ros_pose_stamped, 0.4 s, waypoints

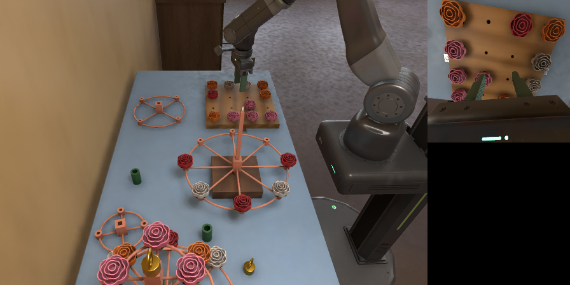R 421 -332 103, 0 0 -100, 22 -97 -1, 52. Base. Camera 571 662 727, -4 -73 -68, -100 4 2
pose: {position: {x: 0.4206, y: -0.3320, z: 0.1028}, orientation: {x: -0.994, y: -0.113, z: 0.001, w: 0.002}}
gripper: {position: 0.0523}
base: {forward: 0.0000, left: 0.0000, turn_left: 0.000}

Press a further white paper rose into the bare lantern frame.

pose: {position: {x: 0.4479, y: -0.4299, z: 0.0807}, orientation: {x: -0.994, y: -0.108, z: -0.002, w: 0.002}}
base: {forward: 0.0000, left: -0.0002, turn_left: 0.000}
